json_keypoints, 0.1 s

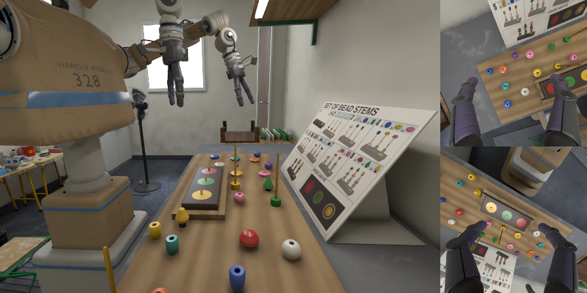R 308 -12 285, -1 0 -100, -44 90 0, 93, tips 0 -57 146, 0 53 147. L 518 218 269, 34 -12 -93, -34 -94 0, 126, tips 0 75 146, 0 -74 147. Base. Camera 465 -577 300, -6 97 -25, 100 6 -2
{"right": {"points": [309.1, -11.3, 404.6, 333.4, -62.6, 284.7, 283.0, 38.9, 284.6], "thumb": [0.0, -56.9, 146.3], "index": [0.0, 52.9, 146.9]}, "left": {"points": [477.8, 232.4, 380.7, 493.1, 149.2, 268.5, 543.3, 286.4, 268.8], "thumb": [0.0, 74.5, 146.0], "index": [0.0, -74.1, 146.5]}, "base": [0.0, 0.0, 0.000]}

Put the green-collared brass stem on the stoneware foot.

{"right": {"points": [326.8, -28.3, 400.8, 358.7, -65.6, 280.7, 291.3, 5.9, 280.8], "thumb": [0.0, -50.5, 146.2], "index": [0.0, 41.9, 146.8]}, "left": {"points": [477.9, 232.8, 380.0, 493.2, 149.7, 267.8, 543.3, 286.9, 268.0]}, "base": [0.1, 0.1, 0.000]}
